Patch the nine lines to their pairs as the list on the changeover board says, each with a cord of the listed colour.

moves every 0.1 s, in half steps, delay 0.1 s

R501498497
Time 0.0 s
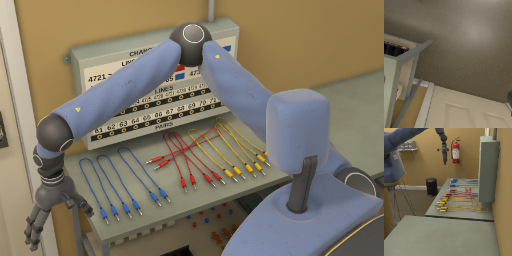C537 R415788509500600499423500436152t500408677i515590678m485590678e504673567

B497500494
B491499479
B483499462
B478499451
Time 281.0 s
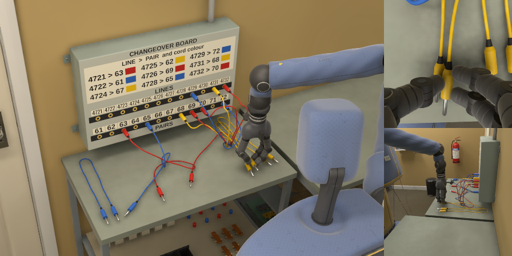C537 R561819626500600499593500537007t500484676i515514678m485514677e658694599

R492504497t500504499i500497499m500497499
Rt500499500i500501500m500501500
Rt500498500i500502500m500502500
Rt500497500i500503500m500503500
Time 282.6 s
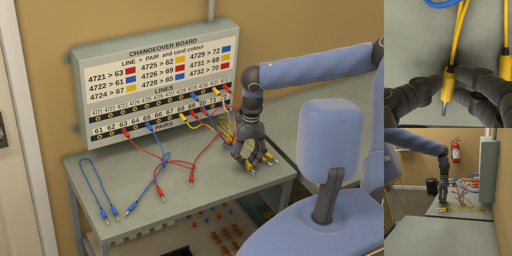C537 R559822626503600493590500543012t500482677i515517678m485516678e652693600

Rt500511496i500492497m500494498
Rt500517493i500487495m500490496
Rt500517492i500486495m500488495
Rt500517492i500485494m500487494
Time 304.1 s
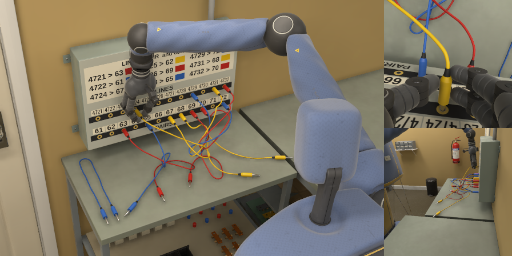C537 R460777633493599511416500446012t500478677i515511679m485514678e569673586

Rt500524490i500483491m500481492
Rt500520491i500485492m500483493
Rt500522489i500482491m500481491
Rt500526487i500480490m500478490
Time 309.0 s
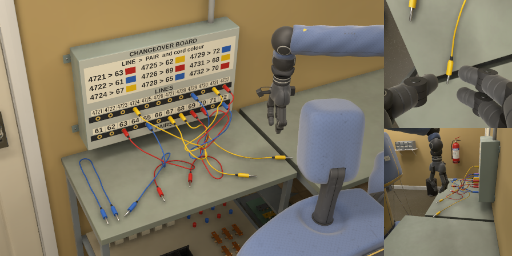C537 R586792638504600500495500600024t500476677i515522678m485523678e675681587

R522544502500510500500
R510518498502504499500
hold
hold
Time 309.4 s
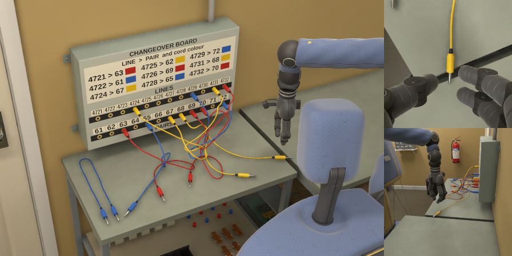C537 R590801639504600500501500600024t500476677i515522678m485523678e678685588

hold
R500518500499500503500t500502499i500499499m500499499
R500542500499498503500t500505499i500496499m500496499e500526511
R501566502497496503500t500501500i500499500m500499500e497532514
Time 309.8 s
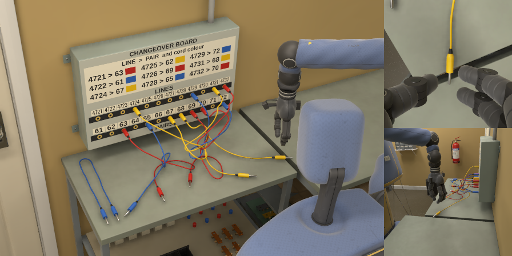C537 R590805639503600499501501600022t500477677i515522678m485522678e678687588

R499580503498496505500t500505498i500496499m500496499
R499572503t500499500i500500501m500500501e507558517
R499552498e510560515
R499534496501500502500t500498501e506542510
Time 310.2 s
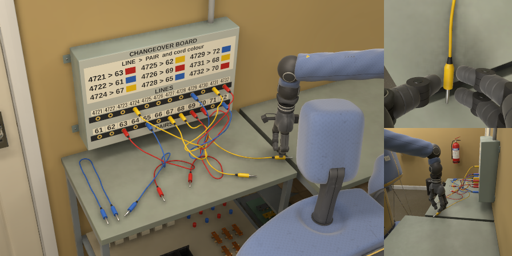C537 R590821640502600498499502600017t500480676i515519678m485520678e678698592

R500522496
R499510496
Rt500504500i500496500m500495500
Ri500495500
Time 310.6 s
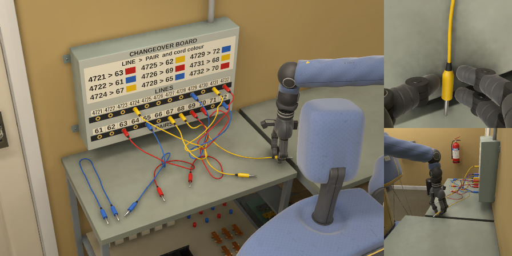C537 R590825640501600499499501600019t500478676i515520678m485520678e679700592

Rt500505500i500495500m500495500
Rt500504500i500495500m500495500
Rt500504500i500496500m500495500
Rt500501500i500501500m500499500
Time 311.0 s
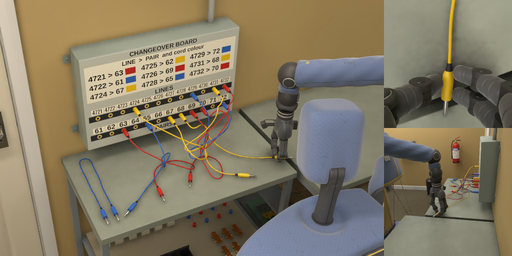C537 R590825640501600499499501600010t500483677i515515678m485515678e679700592

Rt500505498i500497499m500497499
Rt500510495i500493497m500493497
Rt500514494i500489496m500489496
R500504496
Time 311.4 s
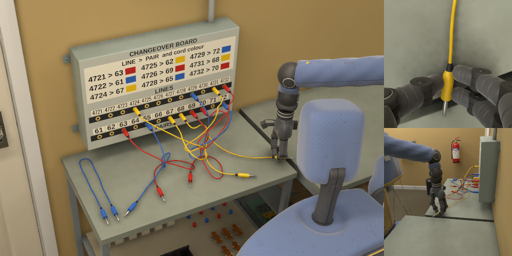C537 R590825640501600499499501600008t500484676i515514677m485515678e679700592

hold
R500502496
R500500496
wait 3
R503498481500490500500
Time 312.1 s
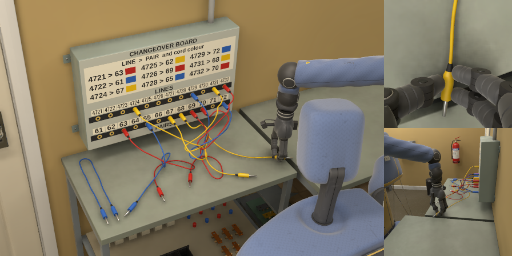C537 R590825640501600499499501600007t500485676i515514677m485514677e679700592

R505498468500480500500
R505496459499476498500
R505496453497472499500
R507498452498470501500e515494490
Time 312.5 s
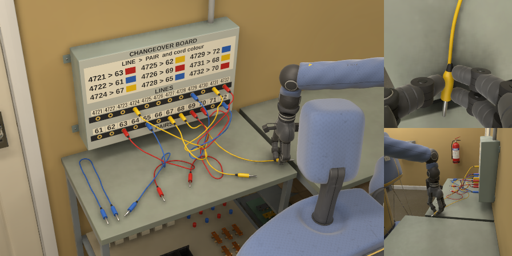C537 R591825634501600499484501599007t500485676i515514677m485514678e683700591

R507498452500472500500e513494490
R507498452500472500500
R506498455500472500500
R505498459499474498500
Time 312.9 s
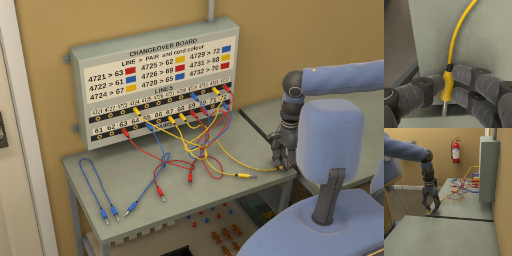C537 R593825624501600499463501593007t500485676i515514677m485514678e687699588

R503498464497478499500
R503498480498488501500
hold
hold
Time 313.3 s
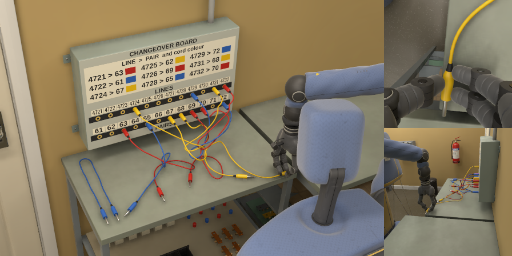C537 R594825618501600499451501587007t500485676i515514677m485514678e689699587

hold
R499498496
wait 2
Rt500508497i500493498m500493498
Rt500502499i500498499m500498499
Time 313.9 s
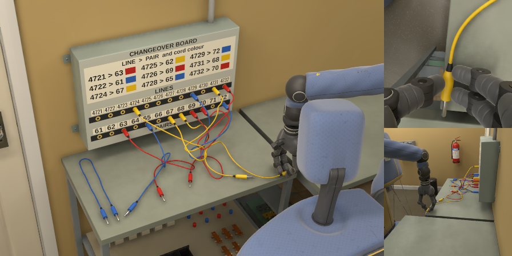C537 R594825618501600499451502587007t500485676i515514677m485514678e688699587

Rt500499500i500501500m500501500
R499498498t500498500i500503500m500503500
Rt500497500i500504500m500504500
Ri500503500m500503500
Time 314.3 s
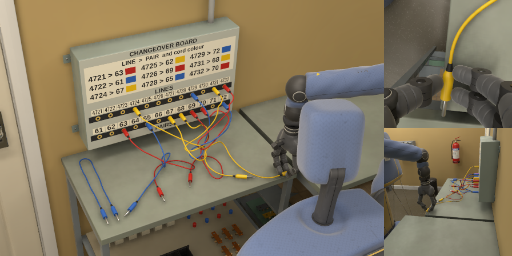C537 R594825618501600499451502587011t500482676i515516678m485516678e688699587

hold
Rm500502500
R499498498504500500500i500502500
R500500496515500505500e532528489
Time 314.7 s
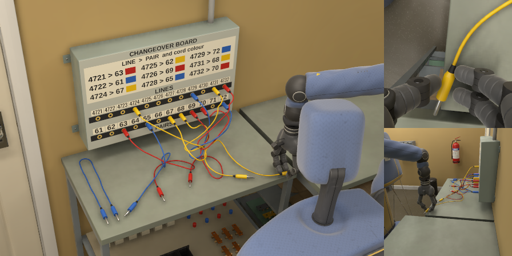C537 R594825618501600499451501587015t500480676i515517677m485518677e689699587

R504502494521502509500e555548480
R506504493524502512500i500501501
R504504494526502511500e554548474
R502504495526502511500m500499500e556556473
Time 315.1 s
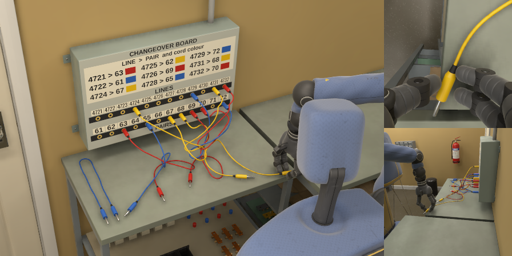C537 R594825618495599515452484586016t500480676i515519677m485519677e700708582

R502504495523502508500
R502502495513500506500
hold
Ri500499500
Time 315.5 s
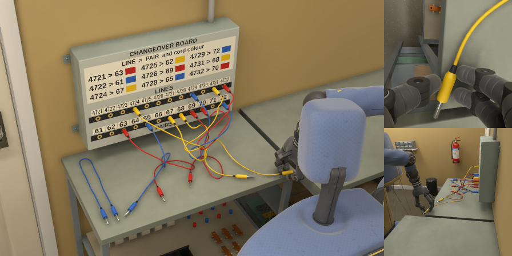C537 R595826618489595528454470584016t500480676i515519678m485518677e706714579

Rt500501500i500501500
Rt500504500m500497500
hold
Rt500499500m500497500
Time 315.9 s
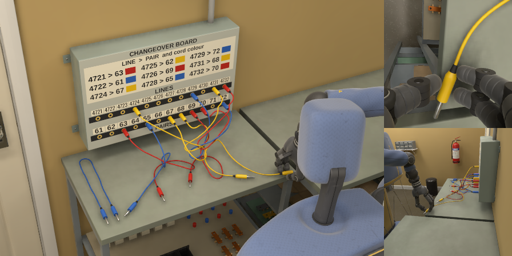C537 R595826618489595528454470584014t500482676i515520678m485517677e706714579

Rm500496500
hold
hold
Rm500496500
